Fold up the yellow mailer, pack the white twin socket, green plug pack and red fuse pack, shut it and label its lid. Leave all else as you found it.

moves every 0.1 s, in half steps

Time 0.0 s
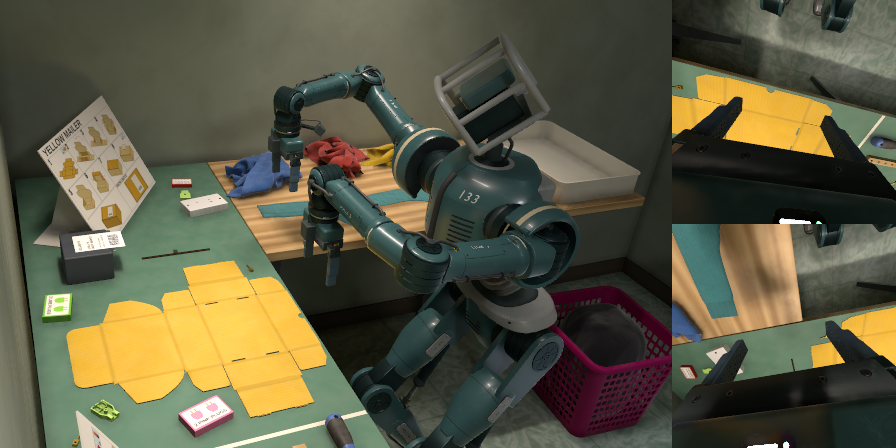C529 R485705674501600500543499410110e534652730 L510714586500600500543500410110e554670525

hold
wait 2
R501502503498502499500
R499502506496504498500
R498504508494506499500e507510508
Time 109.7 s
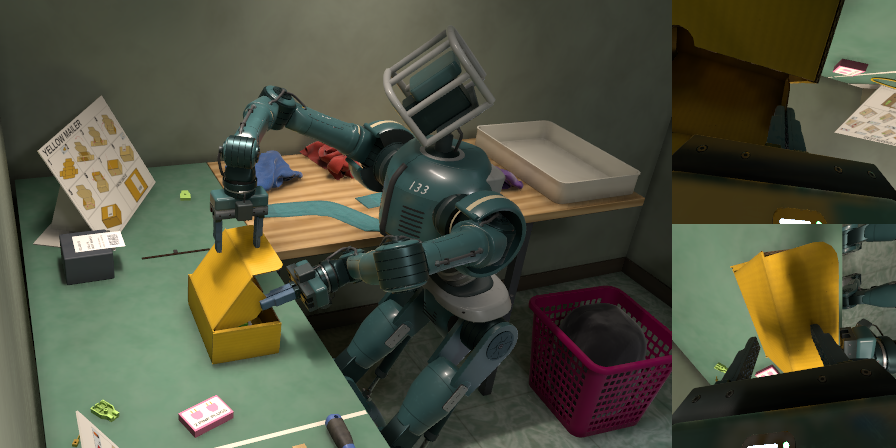C529 R467701577500600500592501539072e476647652 L481719555412525460542504410002e544665515

R502546501
R492540498
R486534496 L498498499500498500500
R486526496
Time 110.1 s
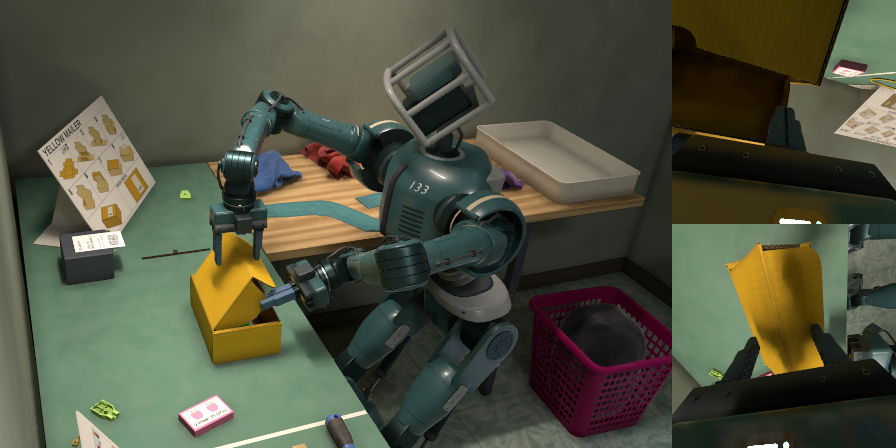C529 R466709577500600500592500539073e475650651 L480719555412526460543504410002e544665515

hold
R502496501
R511478505499500502487
R516462507499500502500
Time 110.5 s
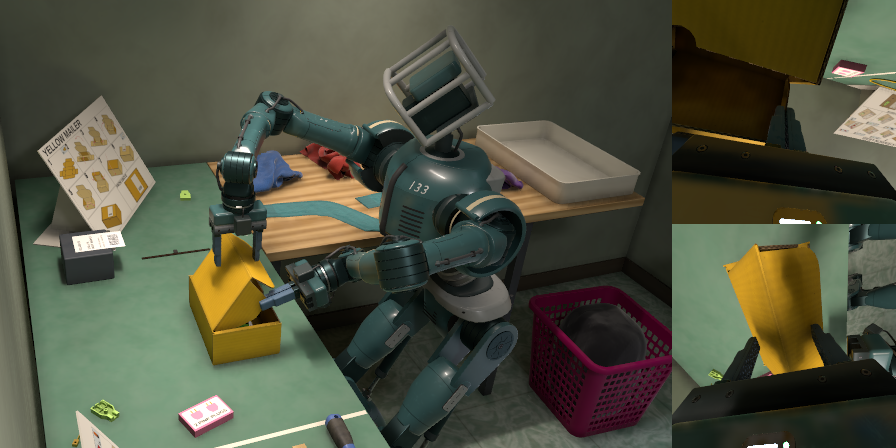C529 R467707577501600500592499539071e475650652 L480719555413527459543504410002e544665515

R515460507499500502483
R509480504
R505498502
hold
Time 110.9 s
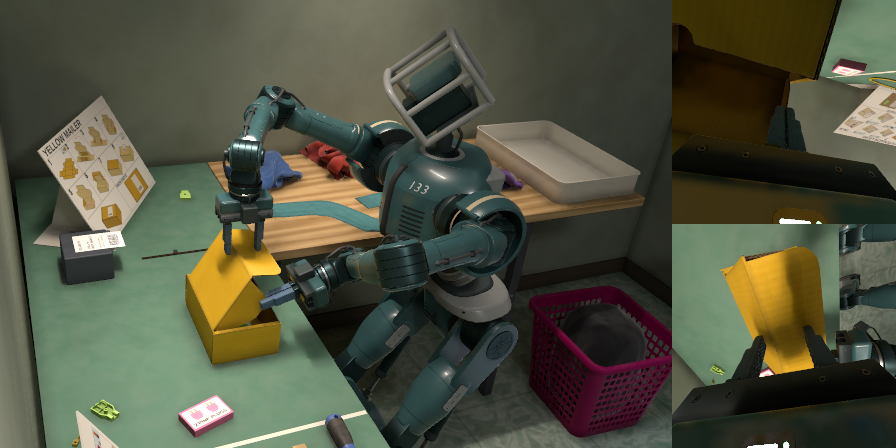C529 R469702578500600500592500539054e476647653 L480718555413526459544503410002e543665515

hold
hold
L500500500500500500520
hold
hold
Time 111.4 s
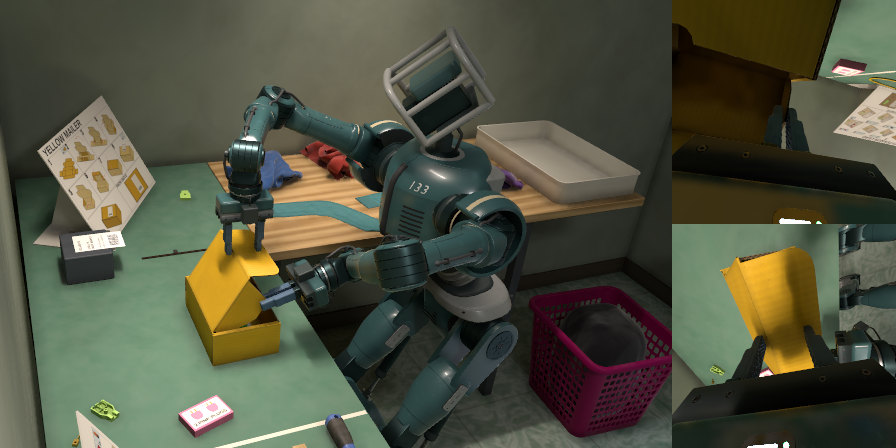C529 R469703578500600500592500539054e476648653 L480718555413526459544503410011e543665515

hold
hold
hold
L516496499
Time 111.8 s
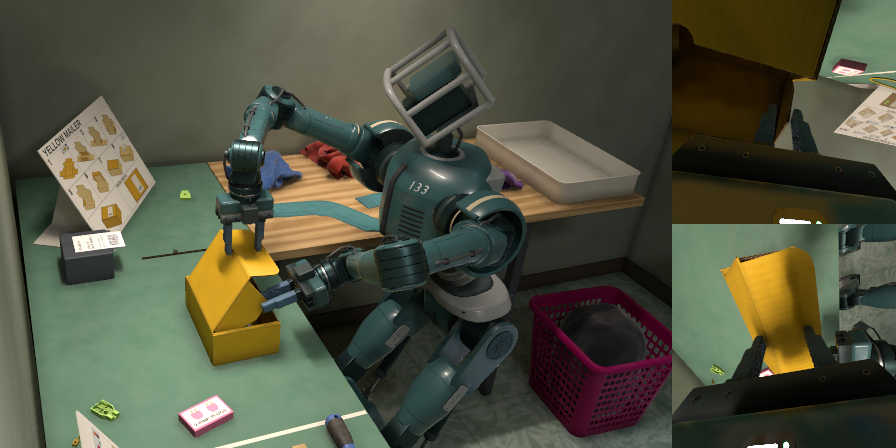C529 R469703578500600500592500539054e476648653 L481718555413526459543503410022e543665515

L545490498501500498500
L553488485505500489500e539478472
L539492463511500476503e571462456
L524498447512500468500e595460447
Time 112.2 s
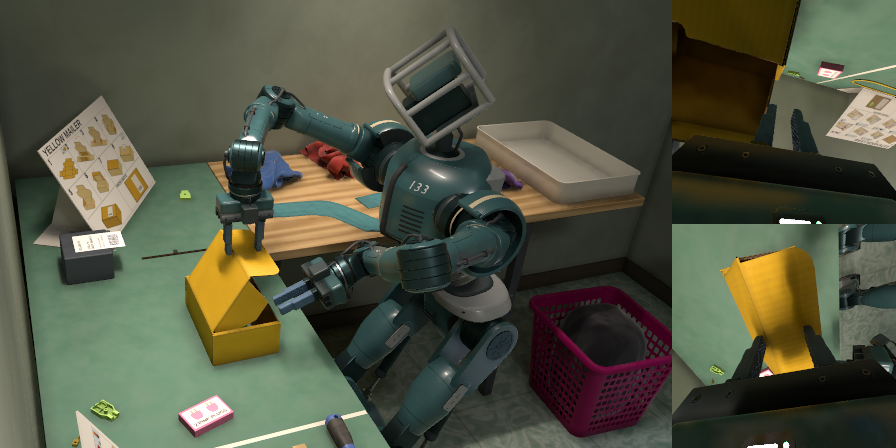C529 R469703578500600500592500539054e476647653 L490716549416538461544503410022e552660509

Re503494497 L522500442514502465500e605464453
L514500445516502465538e597468465
L501504450516502465500
L483510455516500465500
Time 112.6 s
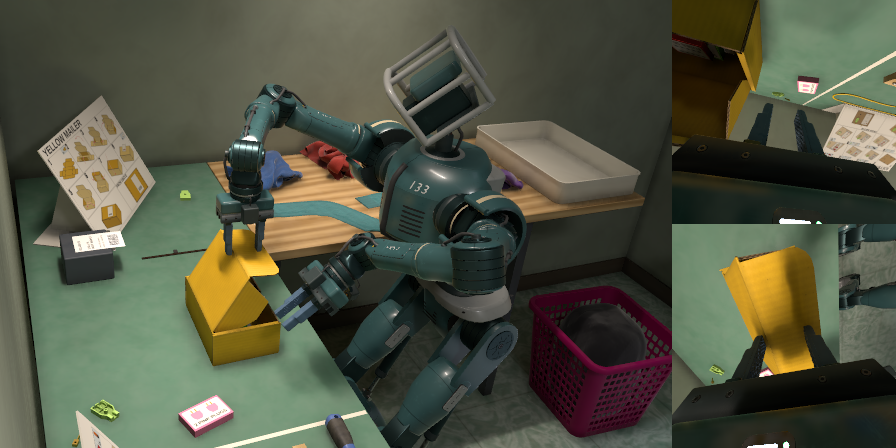C529 R469703578500600500592500539054e476647653 L492717538429563468543502410036e573654501

R498502499 L466512460513500466500
R500504500 L455514464513502466500
R499510502 L452516465516502465500
R501514503 L453516468516502465540
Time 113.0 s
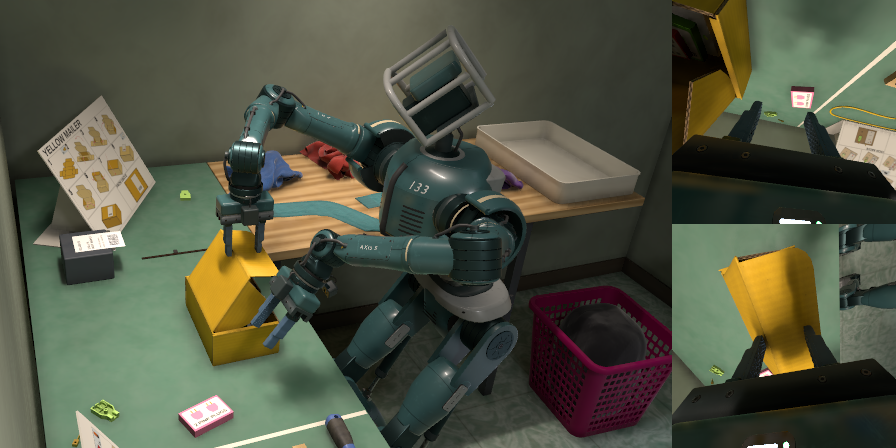C529 R469704578500600500592500539054e476647653 L482720530448582477542501409060e571651503

R501516503500498500500 L452514471514502465540
R501518503 L450514475514500465540e438500529
R501518503 L447512482513500466539
R503516503499498502500 L444508488513502466500
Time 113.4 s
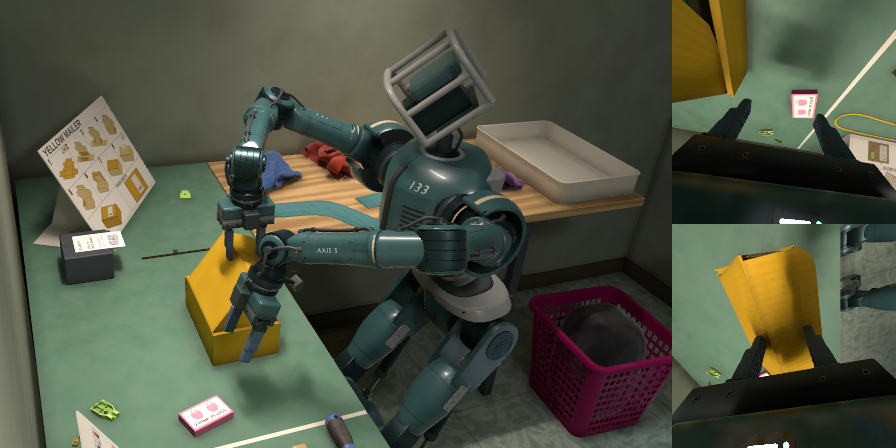C529 R470706579500600500591501540054e476648654 L470722525471595487542500409092e558652509

R503514503497498507500 L444508492516502465500
R501514503495500511500 L450508503515502467500
R501514503495500511500 L460506521513500466500
R502514501495500511500 L463504547510500474500
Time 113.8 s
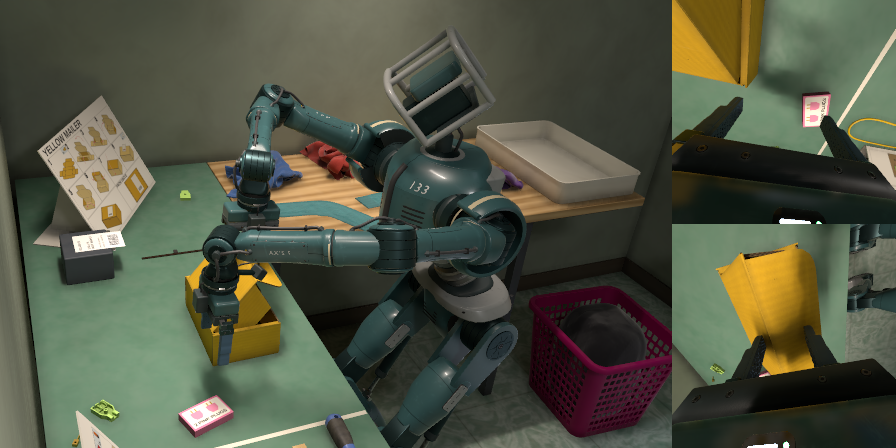C529 R471709579492600496591509541054e475648656 L460724528496600498540500409108e539660521

R502514501495500511500 L462504573506500487500
R502510501496500509500 L464512583502500496500e456512561
L467522582e463514558
L474534565e474520543
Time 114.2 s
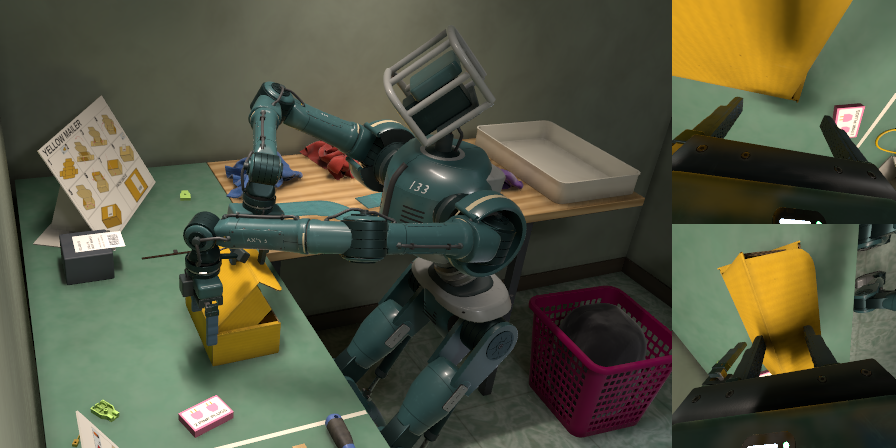C529 R471710579487599494590514541054e475647657 L453728546500600500540500408108e528665536

L488544541e486522520
L497536516e492514507
L499518506e499506502
hold
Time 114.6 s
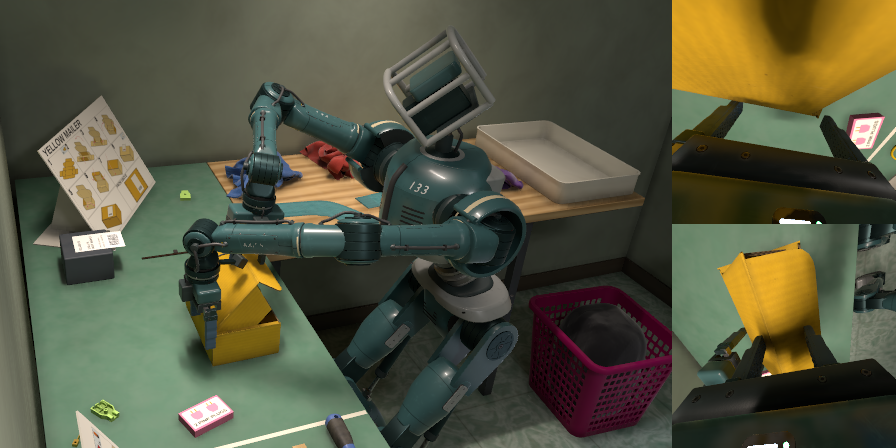C529 R471710579487599494590514541054e475647658 L452734550500600500540500408108e525668539

hold
hold
R498514499497500507500
R494524499493500515500e502492505
R492528498494500513500
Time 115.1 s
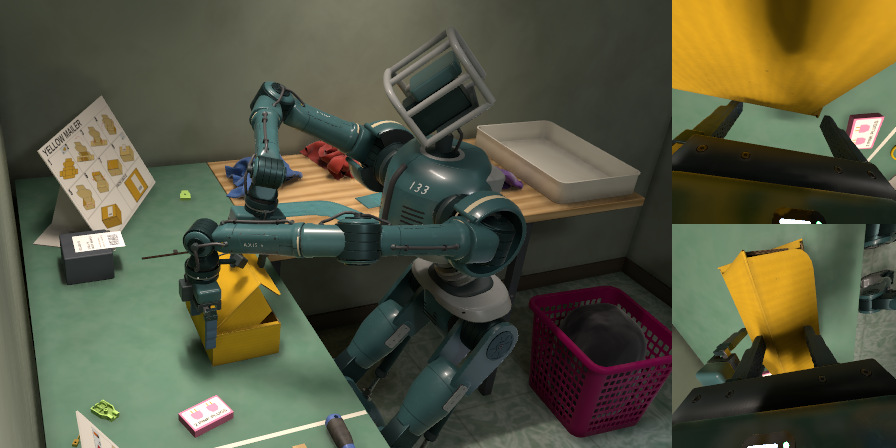C529 R471713579482598492589520540054e475646658 L452733550500600500540500408108e526668539

R491528496498500510500
R489530495500500504500
R487526494500498500500
R488526497
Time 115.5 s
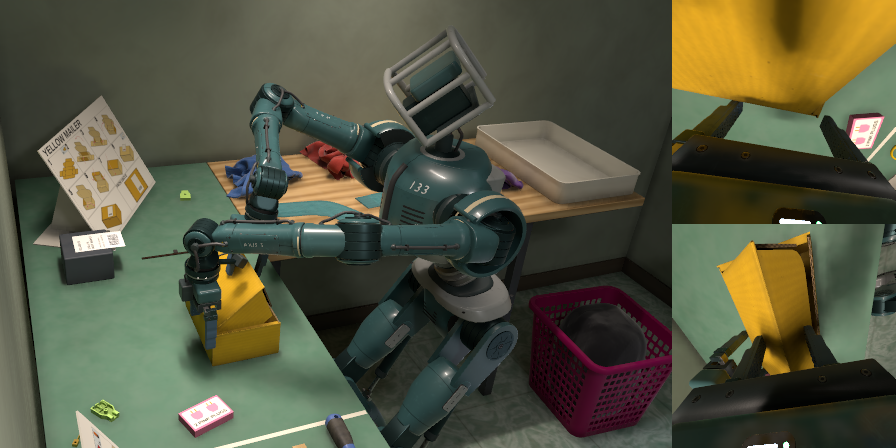C529 R469718578479597491588523541054e475648657 L452733550500600500540500409108e525668539

R492526498498500504500
R498526499495502511500
R502524501492500518500
R505522502489500524500
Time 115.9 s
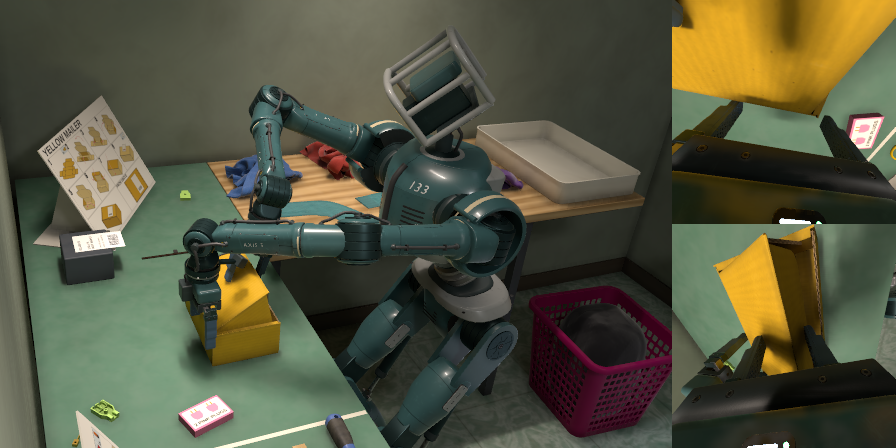C529 R469722578471595487586532540055e475649657 L452733550500600500540500409108e525668539

R509520504489500524511e509484495
R513516506498500504500e503492497
R515508507508500482523
R515504507512500473500
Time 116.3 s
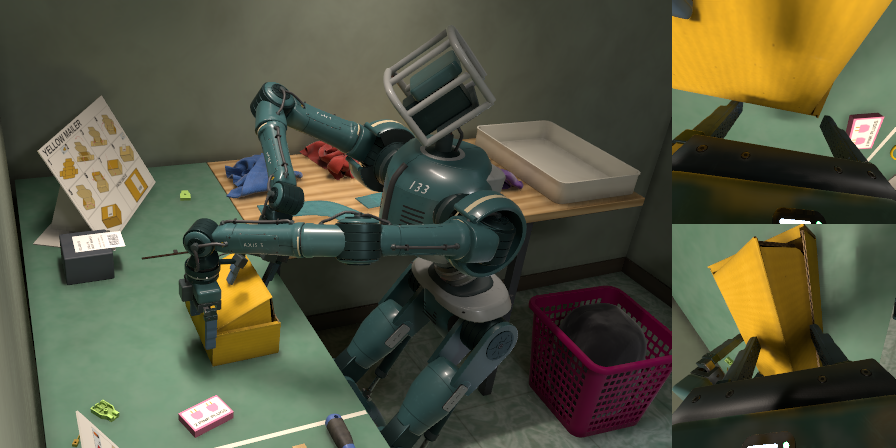C529 R471725580468594486585535539074e475647657 L452733550500600500540500409108e525668539

R518506508513500471516
R520510509512500473500
R516514507511500476503
R515518507509500480500
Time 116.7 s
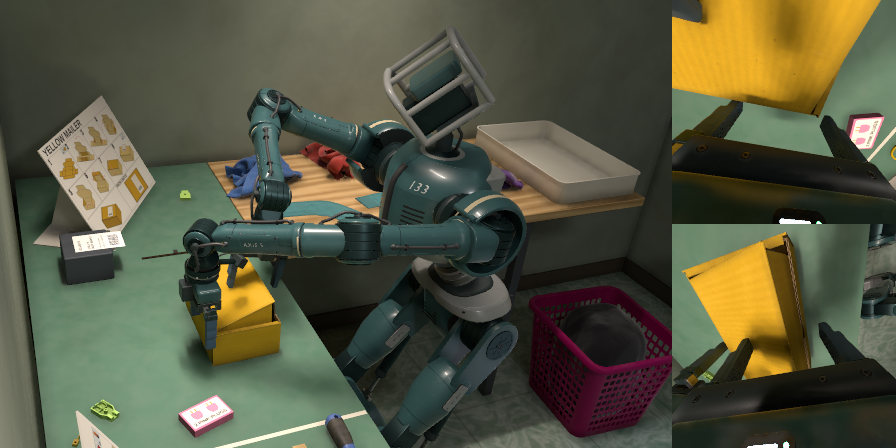C529 R475726581486599494590516541092e473651657 L452733550500600500540500408108e525668539

R511522505506500487500
R507526503503500493500
R505528502
R502526501
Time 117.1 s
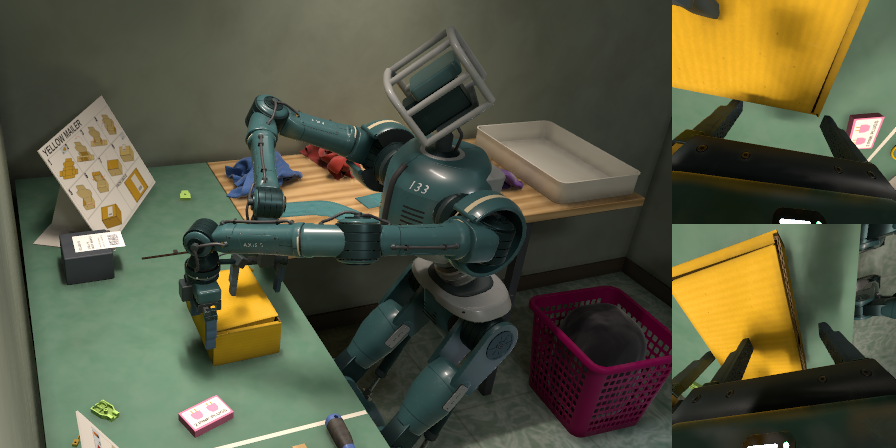C529 R476731582491600496591510541092e472655656 L452733550500600500540500408108e525668539

R502524501e500506496
R502516501
hold
hold
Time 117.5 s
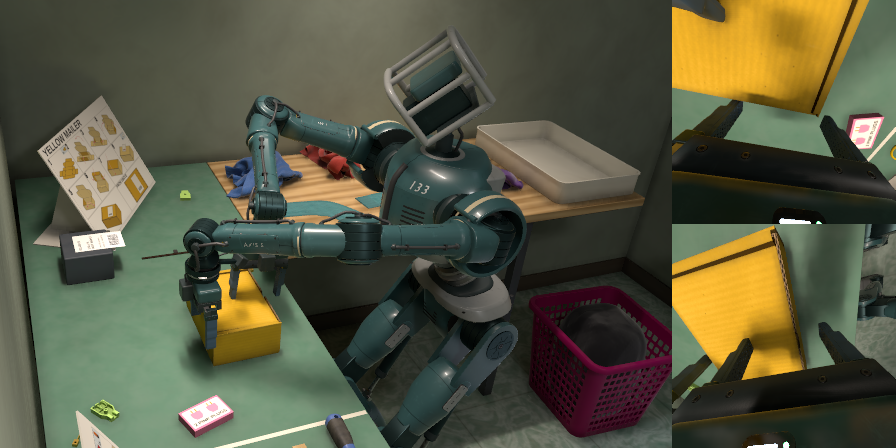C529 R476733582490599496591511541092e473655655 L452733550500600500540500408108e526668539

R494480508501500498460 L496472498500502500500
R482452516499500502460 L492448498500506500460
R461448528493500515460 L497456503500518500460
R442466544488500525460e502468563 L503480503500530500460
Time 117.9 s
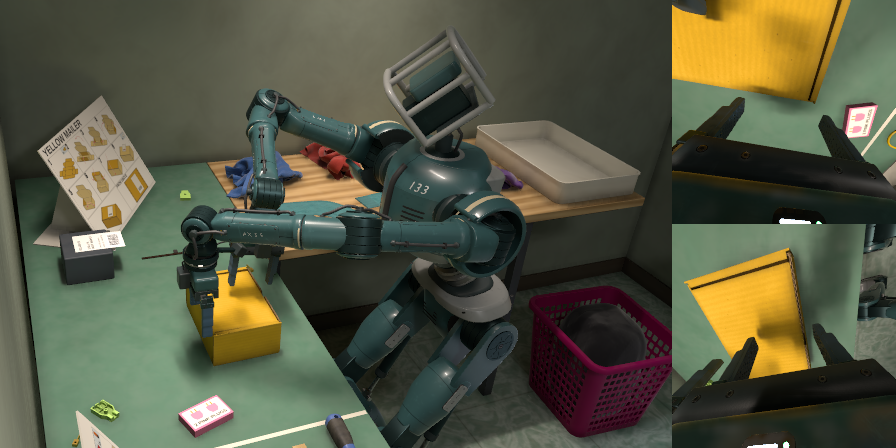C529 R472725585485599494590516541072e473651661 L451726550500600500534500406100e525665540

R428480553486500531460 L505492502500536500460
R423486557485500533465 L505494504500536500460
R420488560486500535500 L506494505501538498460
R421490558487500534500e506500573 L508494506501536498460
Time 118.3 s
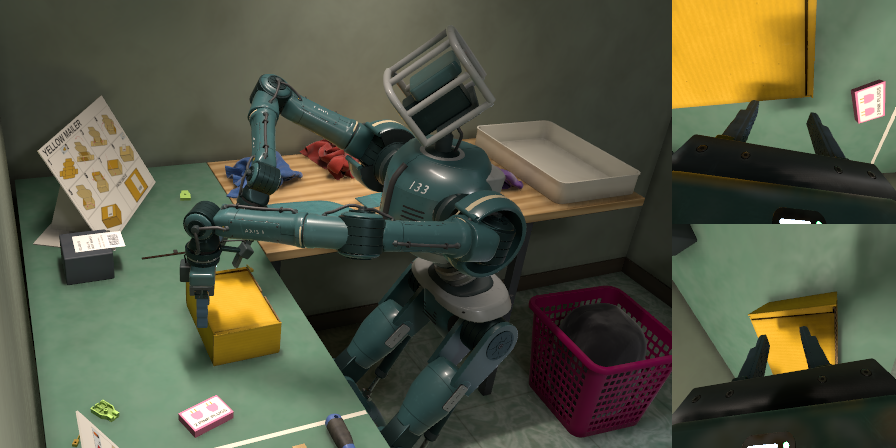C529 R455722598462591483583542538039e473648678 L452724551500600500507500400064e526664539

R419490557485502533500e507506576 L508496506500536500462
R420488560485502533500e509516577 L510496507500536500500
R420488560487500534500e507536580 L510498507500536500500
R420490560486500535500e507552580 L512498508500536500500
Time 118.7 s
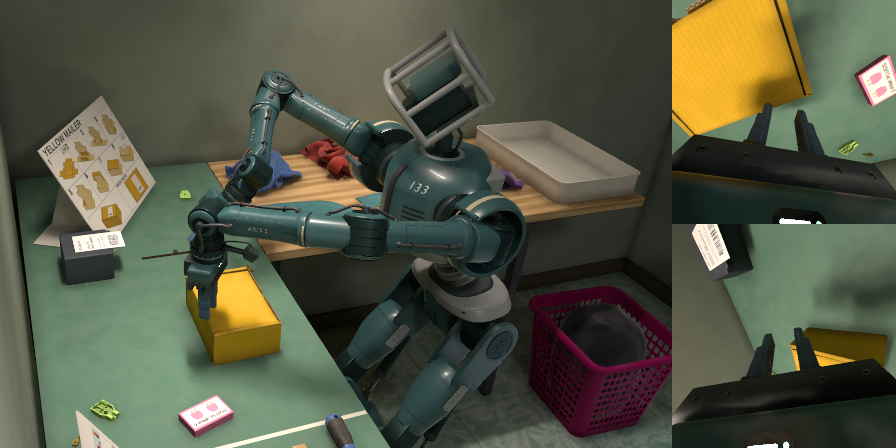C529 R437719610441576473569565531028e475652696 L455723552500600500479500402028e528663536

R421490558486502535500e511554577 L511498509500536500500
R421490558487502534500e515562573 L512498508500536500500
R420490560487500534500 L514500508500536500500
R419490562487500534500 L514498508500536500500e507492490
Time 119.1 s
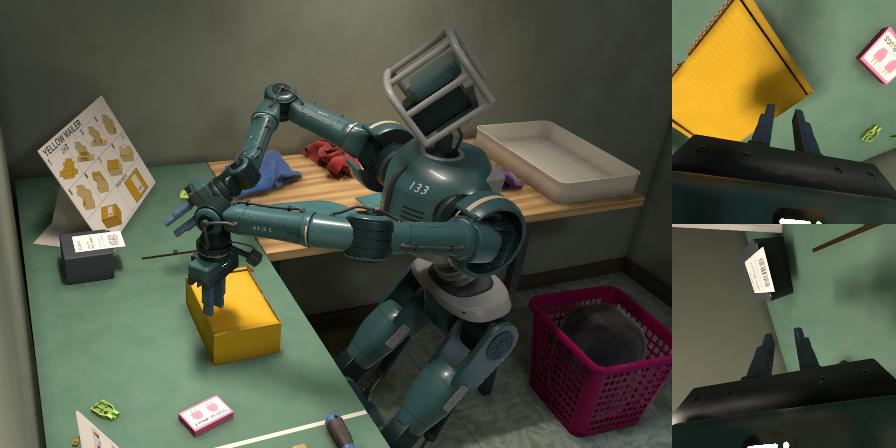C529 R419717623424555466550583523028e478665712 L457723554500600500452500412026e530662533

R421496556486500531500 L511498509500536500500e505490494
R427508550488500525500 L512498508501536498500e505496494
R440516539495500515500 L514500508501536498500e506498492
R455518526 L514500508500536500500
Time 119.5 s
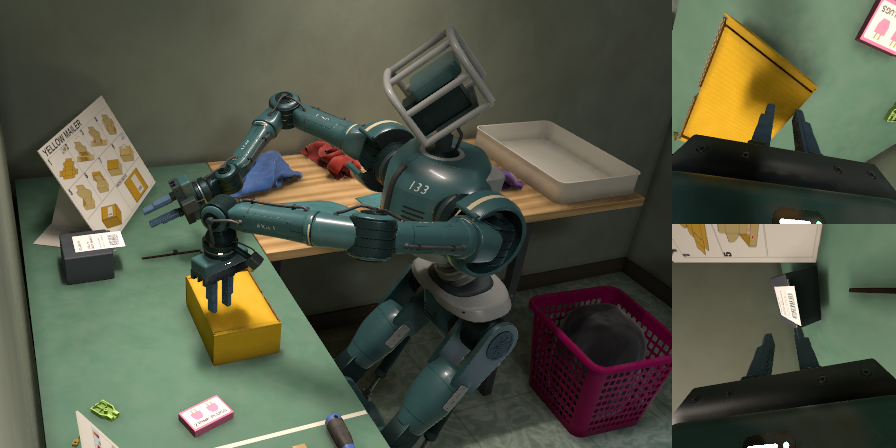C529 R403719634415538463535593516028e481672718 L460723556500600500430500429026e531661532

R477510512 L512498508500536500500
L511498509500536500500
L513500510500536500500
L514500508500534500500
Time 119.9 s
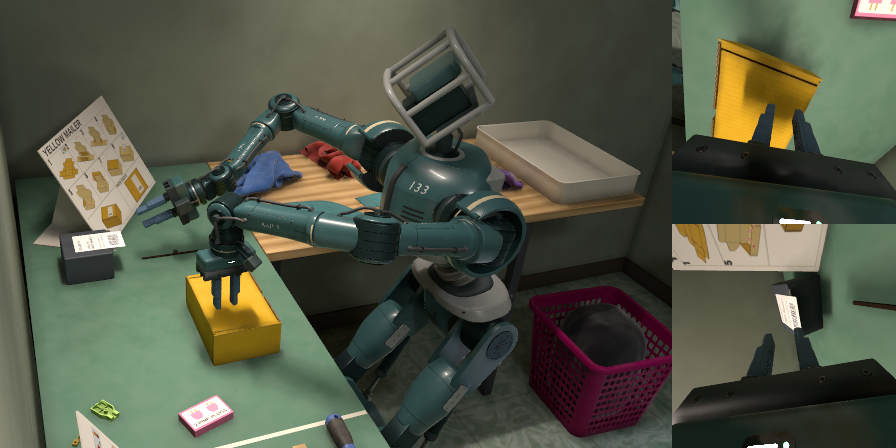C529 R400720636415537463534593516028e481673718 L463722558500600500413500451026e532661530

L507500503501520498500
L502500501
hold
hold
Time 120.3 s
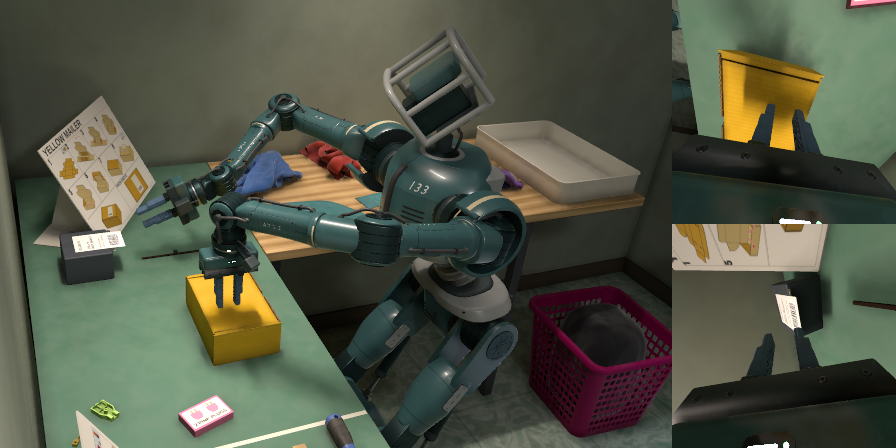C529 R400720636415537463534593516028e481673718 L464722559500600500409501459026e533661529

R484522491501500498500
R466544482502500496495
R455550479502500495500
R452538480 L500500500
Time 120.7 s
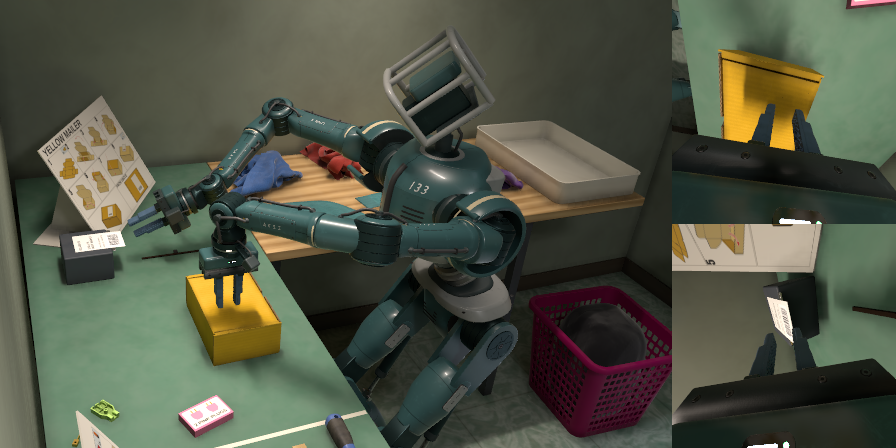C529 R394728632416540463536592517023e476675712 L464722559500600500409501459026e533661529

R460524482
R469512486
R482504492
hold
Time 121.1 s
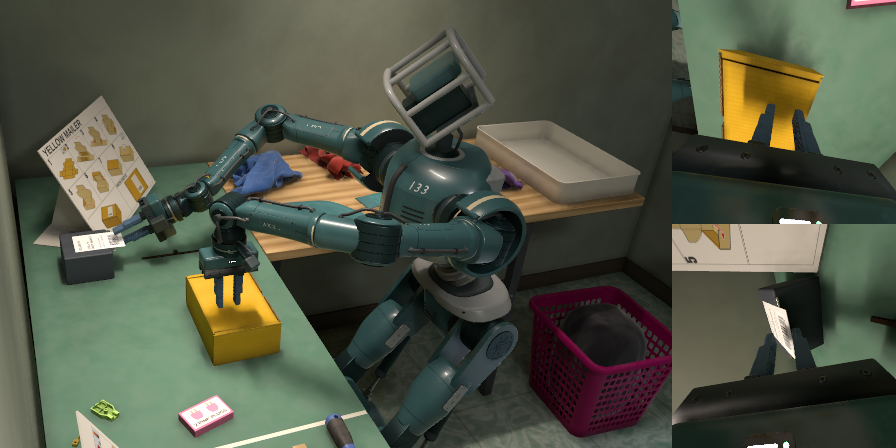C529 R387731629416540463537592517023e473677705 L464722559500600500409501459026e533661529

hold
R499500502500500500477
hold
R500500500
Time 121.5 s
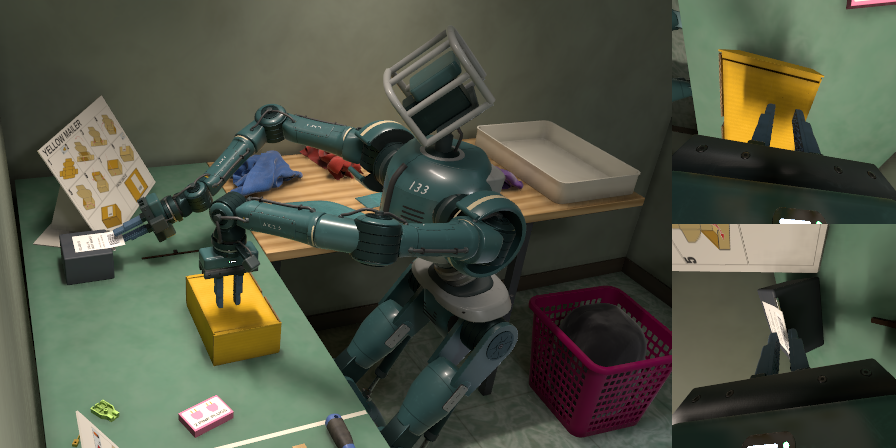C529 R387731629416540463537592517014e473677705 L464722559500600500409501459026e533661529

hold
hold
hold
hold
